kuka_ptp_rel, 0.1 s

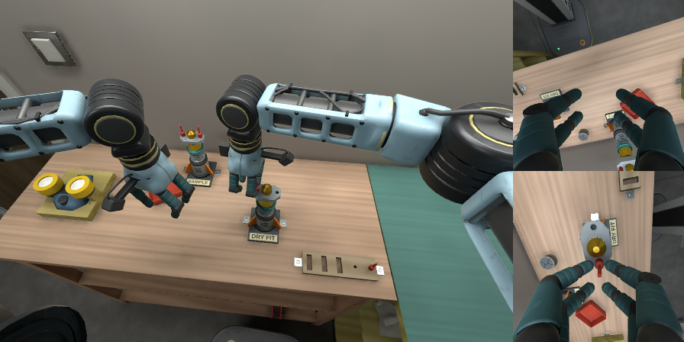R joints 90 1 -95 80 91 -86 -95, 431 79 1026, 0 -1 -100, -100 9 0, 15, tips 18 -14 130, 19 17 130, -19 12 130, -19 -14 131. L joints 103 72 -102 136 92 -87 -40, 346 232 1056, 0 0 -100, 23 97 0, 46, tips 19 31 131, 19 -31 131, -19 -31 131, -19 31 131. Torso joints 785. Base. Camera 128 13 1478, 60 9 -79, 15 -99 0

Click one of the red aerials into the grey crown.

R: PTP_REL {A1 0.67, A2 0.03, A3 -0.08, A4 0.29, A5 0.65, A6 -0.03, A7 0.20}
R: GRIP(15.8)
R: SET_index({index_x 0.0, index_y 0.9, index_z 0.0})
L: PTP_REL {A1 -0.04, A2 -0.02, A3 -0.03, A4 0.01, A5 -0.06, A6 0.03, A7 0.03}
L: GRIP(45.6)
